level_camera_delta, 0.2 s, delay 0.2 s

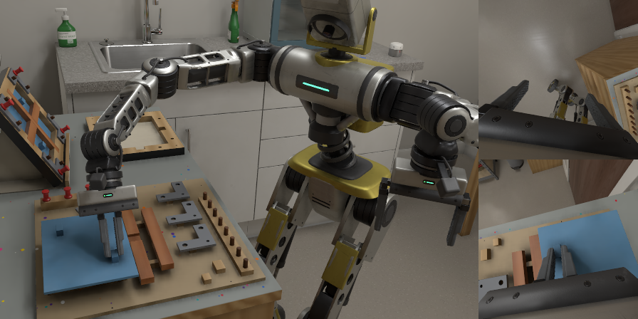R -213 596 773, 19 85 -50, -93 0 -36, 13. L 329 468 700, 0 100 0, -96 0 30, 110. Base. Camera 671, 2 45 89, 100 -6 0

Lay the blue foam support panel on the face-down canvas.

R515482587501499501499 L500499500500500500500 B500500500
